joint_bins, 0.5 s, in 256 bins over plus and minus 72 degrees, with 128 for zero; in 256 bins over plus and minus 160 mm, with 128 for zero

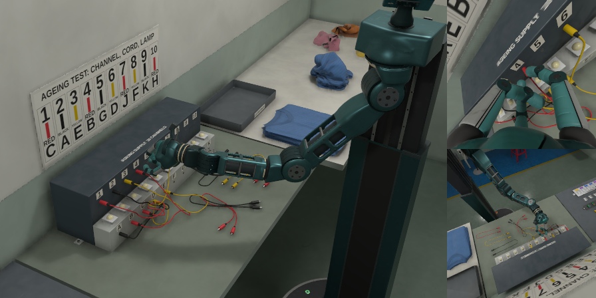R joints 55 35 64 102 25 62, 381 -627 979, 0 -81 -58, -29 56 -78, 27, tips 0 29 106, 15 9 152, -16 9 152. Torso joints 676. Base. Camera 1534 421 2009, -71 -46 -53, -56 83 3

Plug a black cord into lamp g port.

128 120 130 97 105 93 47 128 128 128 128 128 128 128 128 128 128 128 128 128
